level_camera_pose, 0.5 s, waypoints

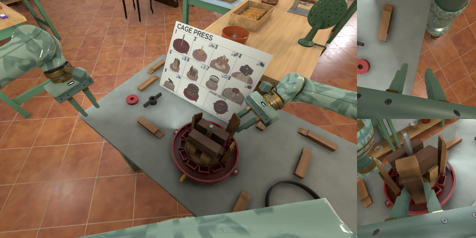R 198 470 306, -78 54 -32, -38 0 92, 29. L -295 420 339, 21 96 -16, -62 1 -78, 35. Base. Camera 592, 0 82 58, 100 0 0
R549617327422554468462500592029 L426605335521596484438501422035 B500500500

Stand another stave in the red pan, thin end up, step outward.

R546621325423555468462500593000 L427605335
